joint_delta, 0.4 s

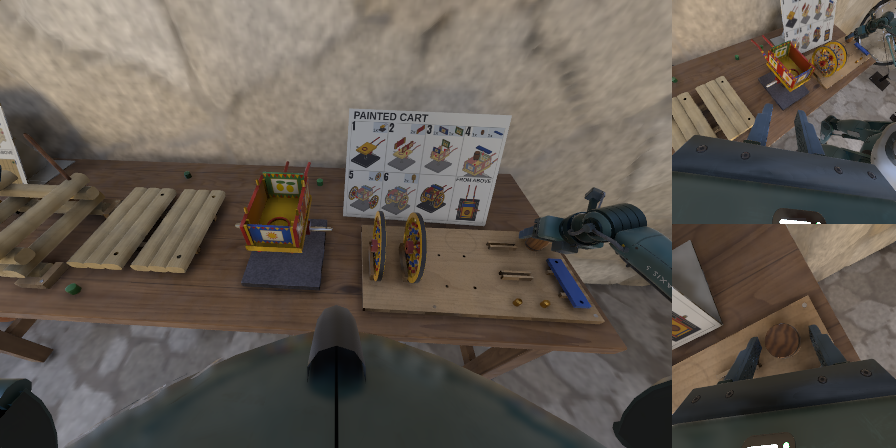R joints 16 61 -20 83 -132 55 27, 517 -528 35, 51 -17 -84, -31 -95 0, 67. L joints 114 112 -84 119 -52 80 -37, 324 384 371, 49 -59 -64, -77 -64 -1, 32. Torso joints 412. Base. Head 0 48. Camera 108 0 542, 67 0 -74, 0 -100 0

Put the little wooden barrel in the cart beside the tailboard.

R503494497491497495496460 B500500500
